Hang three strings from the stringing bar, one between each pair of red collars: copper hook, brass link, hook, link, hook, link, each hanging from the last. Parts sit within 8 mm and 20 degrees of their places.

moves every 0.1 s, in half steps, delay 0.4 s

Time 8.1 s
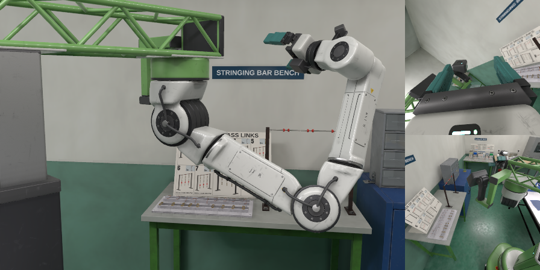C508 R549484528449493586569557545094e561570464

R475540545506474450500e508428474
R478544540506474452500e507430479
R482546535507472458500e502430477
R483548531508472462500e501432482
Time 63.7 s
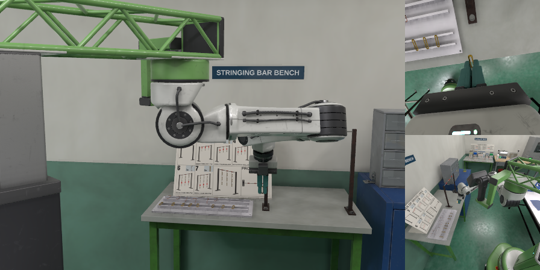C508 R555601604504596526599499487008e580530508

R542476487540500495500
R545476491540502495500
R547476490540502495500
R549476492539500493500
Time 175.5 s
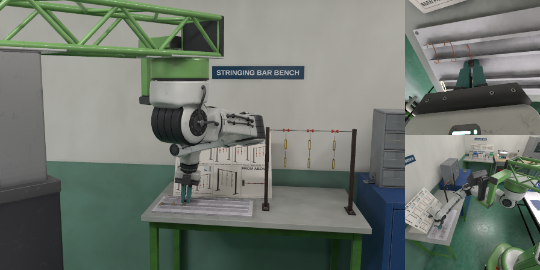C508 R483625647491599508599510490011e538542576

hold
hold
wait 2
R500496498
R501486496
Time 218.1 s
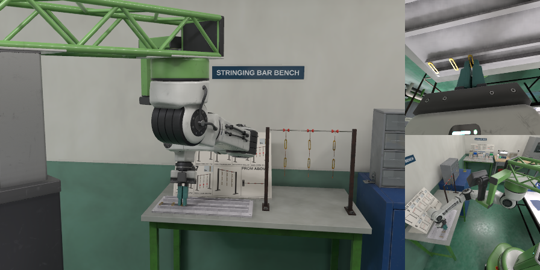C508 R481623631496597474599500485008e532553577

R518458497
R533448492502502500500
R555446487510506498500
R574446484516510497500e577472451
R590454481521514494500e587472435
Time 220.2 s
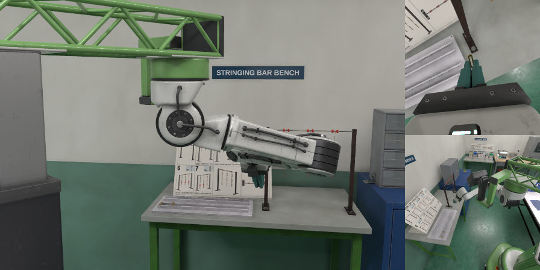C508 R556600619525582552590500457008e576551513

R599506500535484488500
R602508505535482490500
R605510509533482490500
R606510515531482491500
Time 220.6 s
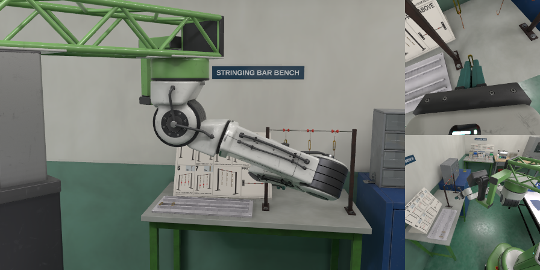C508 R576600618528563573593500464008e574560493

R607512519529484493500
R602512526524488496500
R592514531518490499500
R575510538
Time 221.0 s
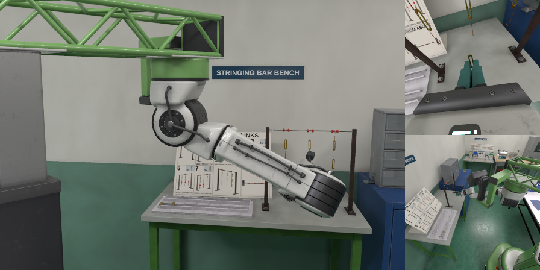C508 R598602619522542588597500476008e569567484

R559506541504500499500
R537502540
R522500533
R510500521
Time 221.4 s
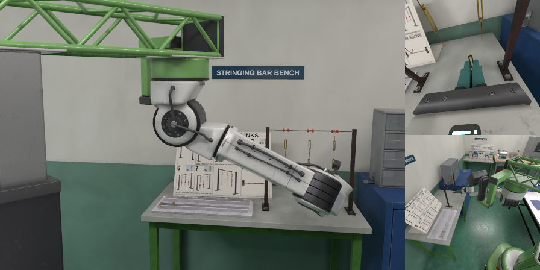C508 R618606624514527595599500486008e570568494

hold
hold
hold
R500494514
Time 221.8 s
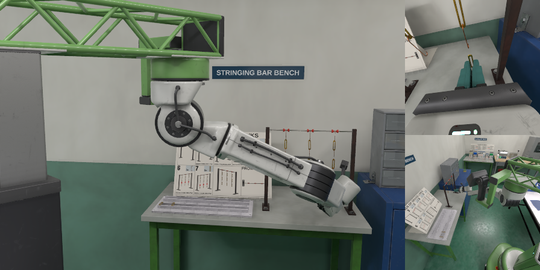C508 R625606631514526595599500485008e571566507

R500490526
R500486526
R502484514
R501478506
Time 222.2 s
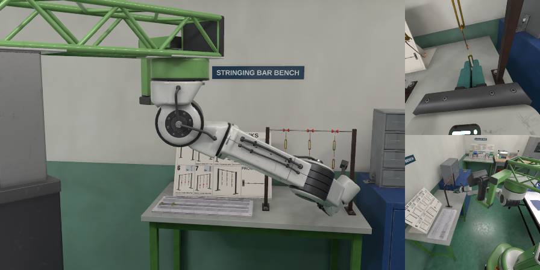C508 R625606632514526595599500485008e571566509

R498478500
R499484496
R499492492
R498498490
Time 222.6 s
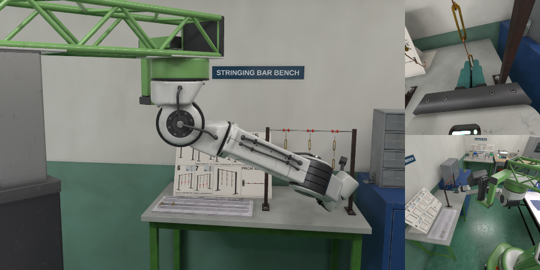C508 R626604636515526595599500485008e571565513

R498500488
R497506492
R497510496
R500510498e501500504
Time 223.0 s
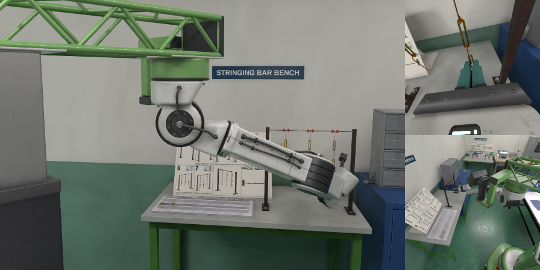C508 R625601636514526595599500485008e572563511

R500506500
hold
R500502500
R500500500
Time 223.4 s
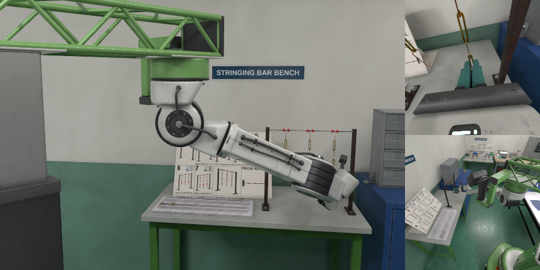C508 R625602634514526595599500485008e572564509

hold
hold
R500500500502498500511
hold
R500500500500500500500
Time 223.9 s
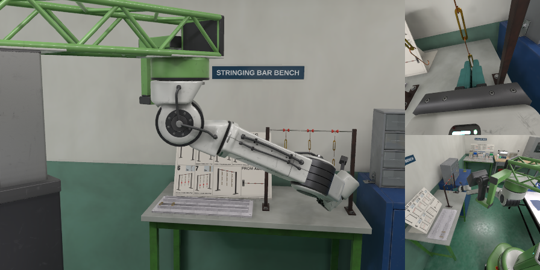C508 R625603634514526595599500485008e572564510

hold
hold
hold
R496498490
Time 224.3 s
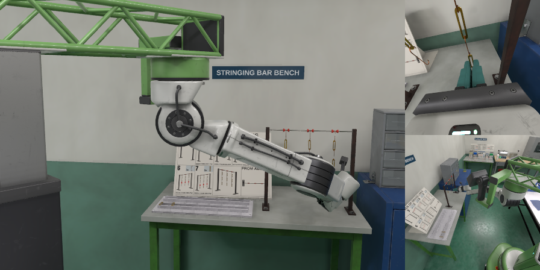C508 R625603634514526596599500486008e572564510

R490496477
R480496465
R466496457498500500500
R444498455494500501500
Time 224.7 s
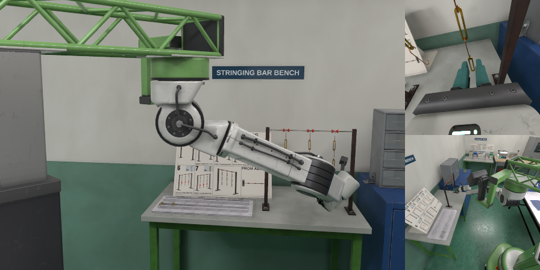C508 R625603634514526596599500486019e572564510

R424502456486500502500
R407504463480498503500
R398504470474498504500
R391504480468498505500e518448473
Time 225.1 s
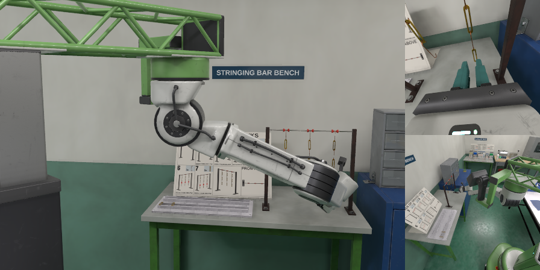C508 R621603628514527595599500485019e572565500

R388506486466498504500e524434496
R387506490462498504500e530416519
R392506496462500504500
R392506500461500507500
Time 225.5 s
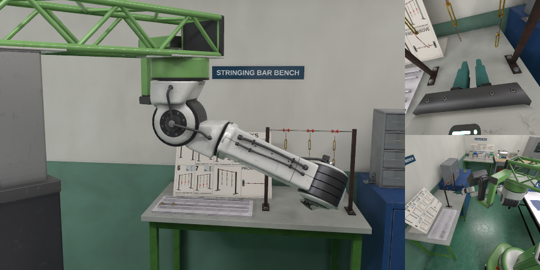C508 R603603620513539591599500486019e572562487

R397504501461498507500
R401502504460498505500
R404502506460500505500
R402504508460500505500
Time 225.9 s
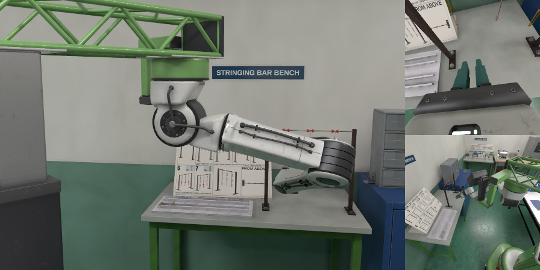C508 R580604618512561578599499486019e577548489

R404502508460498505500
R404502508462498504500
R402502510463500506500
R402504510461500507500
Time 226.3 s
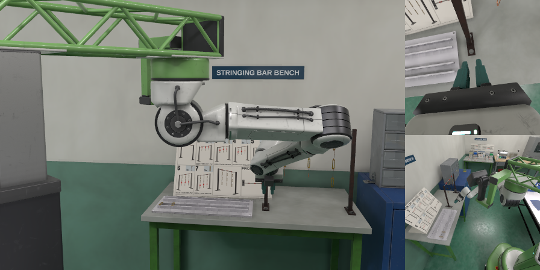C508 R559605618508581558599499486019e580529508

R401504512460498505500
R399504513462498504500
R395504513462500504500
R391506514462500504500
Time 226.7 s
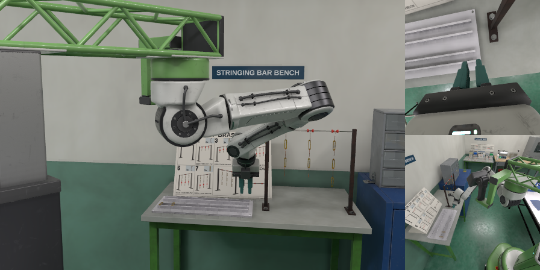C508 R538606620505594534599500487019e574515532

R391508516464500504500
R391512516468500505500e417528585
R393512516472500505500e413530577
R397516515476500502500e414536567
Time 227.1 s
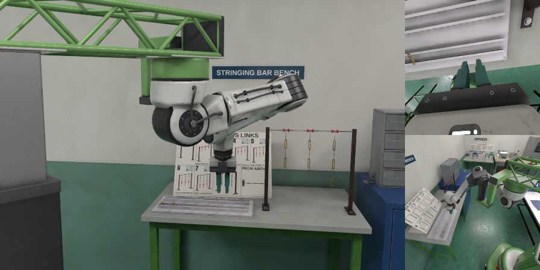C508 R517607623501600507599500488019e561512555

R403518516482500501500e418538556
R414522516490500502500e428534544
R430524516e441526534
R451526512e457522523
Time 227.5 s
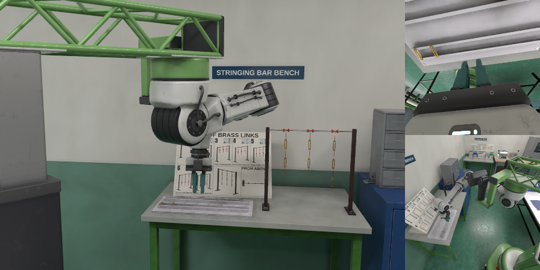C508 R494610627498599483599500488019e543518573

R469524511500500500500e470520513
R485516509e485512507
R493508505
hold
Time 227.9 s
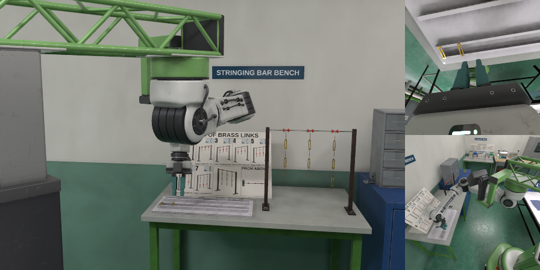C508 R476614630497597474599500488019e528525583

hold
hold
hold
hold
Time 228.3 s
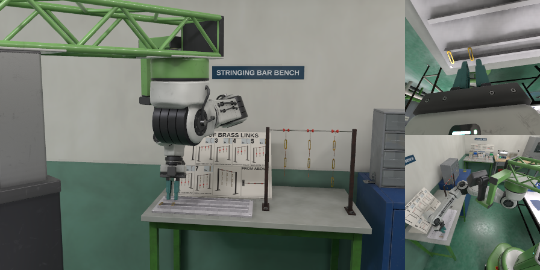C508 R471618632497597474599500488019e523528585

hold
hold
hold
hold
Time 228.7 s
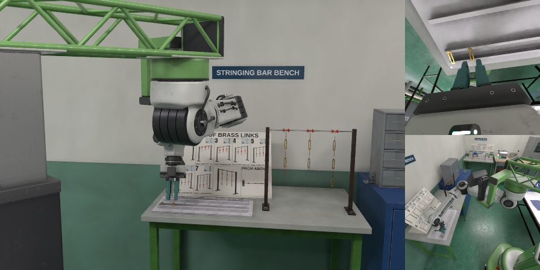C508 R471618632497597474599500488019e523528585

hold
hold
hold
R500506500
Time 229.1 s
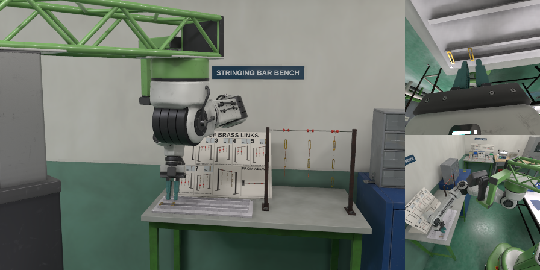C508 R471618632497597474599500488019e523528585

R502514502
R502516502
R500514502
R500512500
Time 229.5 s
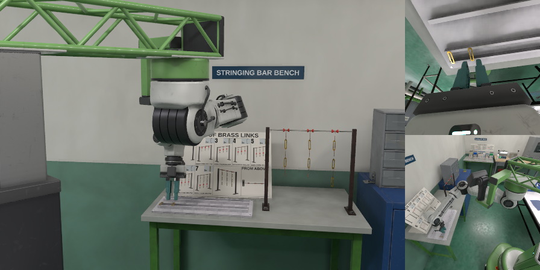C508 R471618632497597474599500488019e523528585

R500512500
R500508500
R500506500
hold
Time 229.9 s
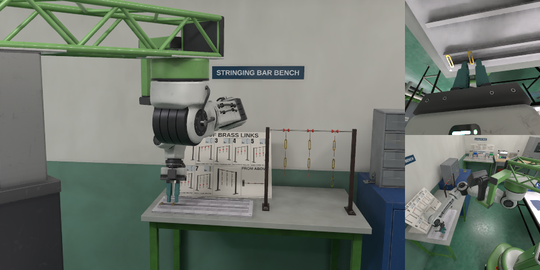C508 R472621633497597474599500488019e523530585

hold
R500498500500500500482
hold
hold
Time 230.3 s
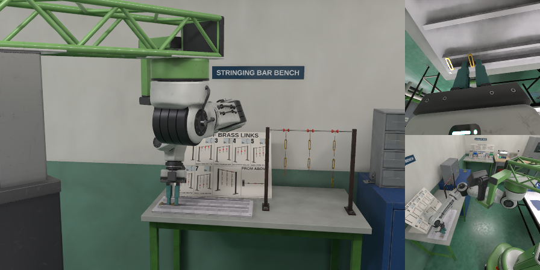C508 R472623633497597474599500488019e522532586

R500500500
hold
hold
R500498500
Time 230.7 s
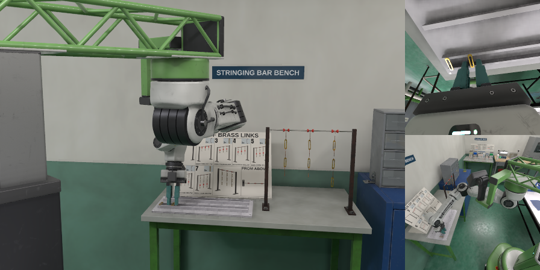C508 R472623633497597474599500488019e522532586

R502486500
R506472499
R518456497e521466492
R531448493504500499500e534456486
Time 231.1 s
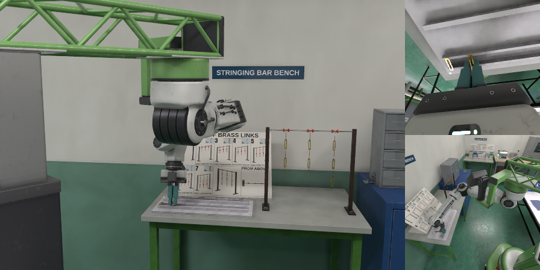C508 R472623633497597474599500488008e522532586

R553444489512500498500e560448470
R570446484518500499500e578440455
R590452481526500498500
R598458480532500497500
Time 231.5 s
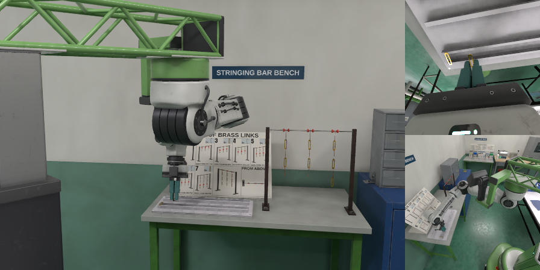C508 R474616632497597475599500488008e524529585

R602470479536502496500e591450416
R602478481538502496500
R598484482538500496500
R595488484538500496500
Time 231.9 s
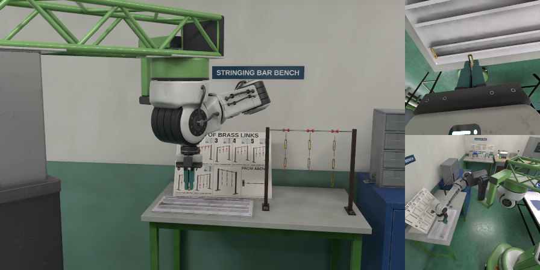C508 R490606629499600491599500488008e540516576

R591492485539500493500
R589494487540500495500
R587496490540500495500
R588496492540502495500
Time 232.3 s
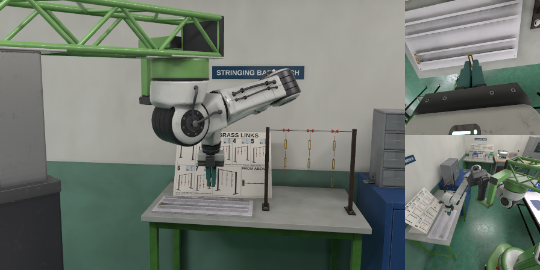C508 R511601625502598518599500488008e558508557

R586500492540502495500
R588500493540500495500
R590502495540500495500
R590502495539500493500
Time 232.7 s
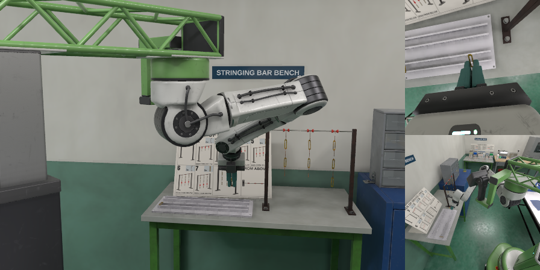C508 R530600622506589545599500487008e572513535

R595504498539500493500
R598506502540502495500
R602508505542502495500
R605510511540500495500
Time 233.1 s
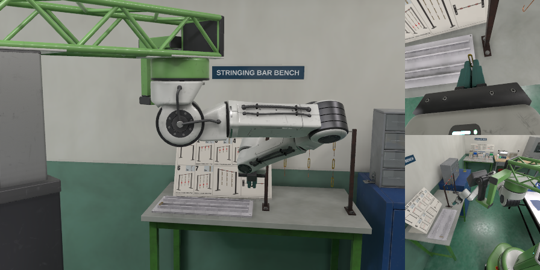C508 R549600621509573568599500487008e579529511

R610514516537500494500
R611516522536502494500
R604516527530502497500
R593516535522500498500
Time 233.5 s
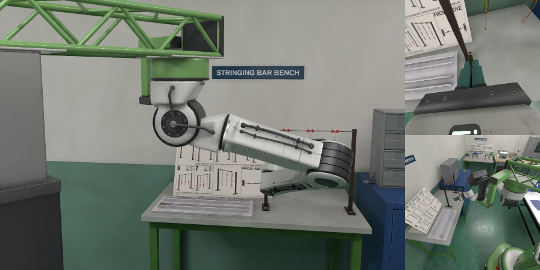C508 R569601621512550586599500486008e577551491

R574514541512500498500
R556512543
R535506541
R520502533
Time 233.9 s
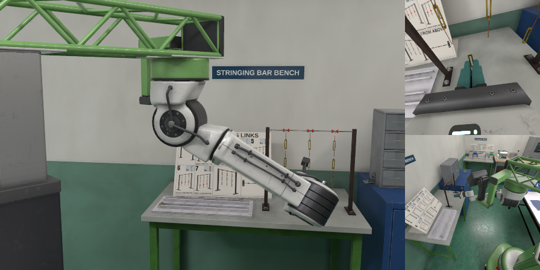C508 R592605626513529595599500486008e566574488

R509498519
hold
hold
R498500500
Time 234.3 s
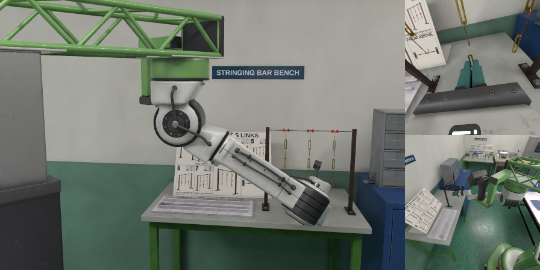C508 R602607634513526596599500486008e565578499

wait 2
R500494512500502500500
R502488522
R500484522
R502482512
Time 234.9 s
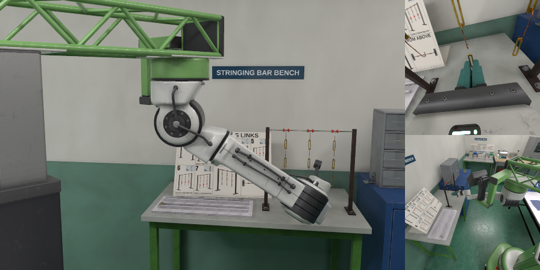C508 R603607636514526596599500486008e565578502

R501480504
R500480500
R499484496
R499492492
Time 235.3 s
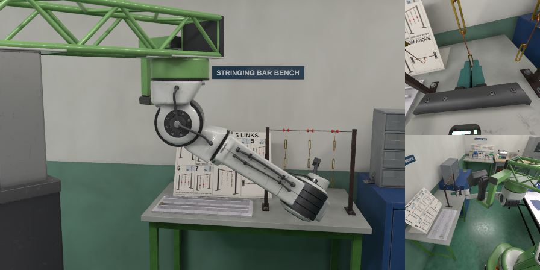C508 R603605639514526595599500485008e565577505

R498496490
R498500490
R499504492
R499510496
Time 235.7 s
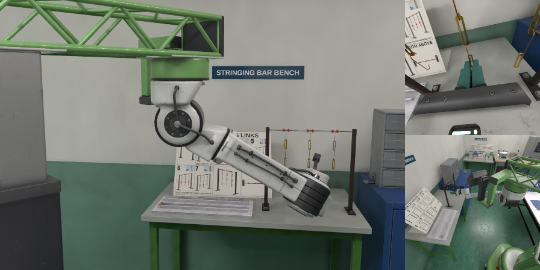C508 R603601640514526595599500485008e567574505

R500510498
R500508500
hold
R498502500
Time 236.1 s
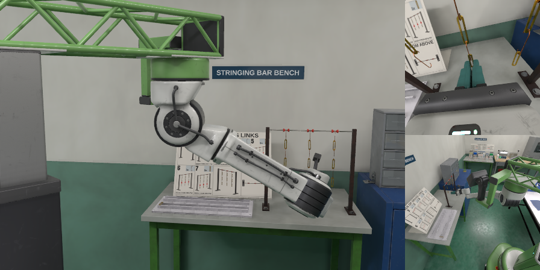C508 R603601638514526595599500485008e567574503

hold
hold
hold
hold
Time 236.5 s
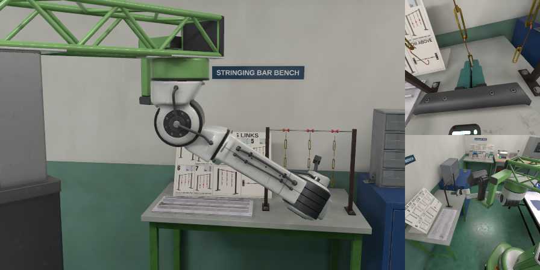C508 R603603638514526595599500485008e566576503

hold
hold
hold
hold
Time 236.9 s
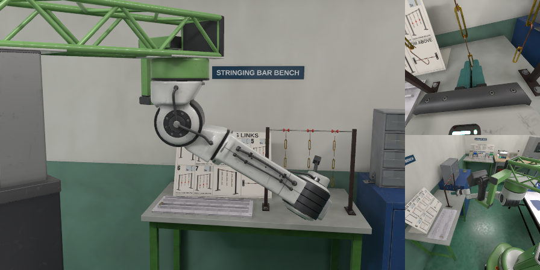C508 R603603637514526595599500485008e566576503

R500498500500500500511
hold
hold
hold
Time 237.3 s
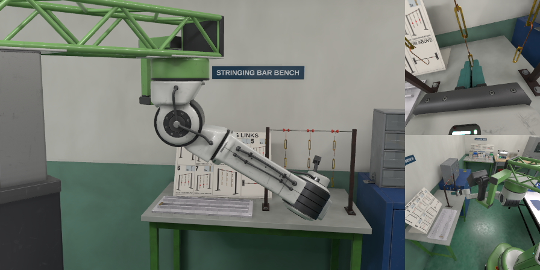C508 R603603638514526595599500485008e566576503

hold
hold
R497500492
R492498479
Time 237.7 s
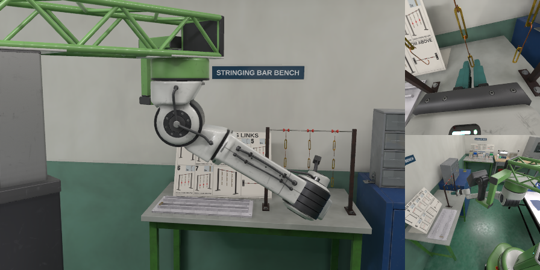C508 R603603638514526595599500485016e566576503

R480496465
R466496453498500500500
R443498453492500501500
R423502454484500503500e515466445
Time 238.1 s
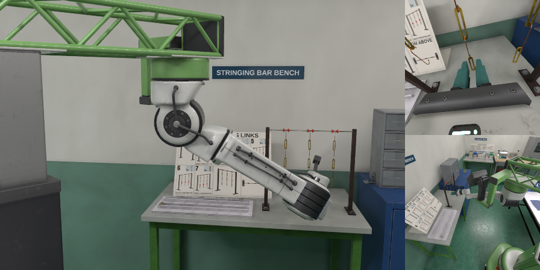C508 R602603637514526595599500485019e566576502

R404504461476500504500
R393506469470500505500
R389506480465502508500
R388506486461502509500
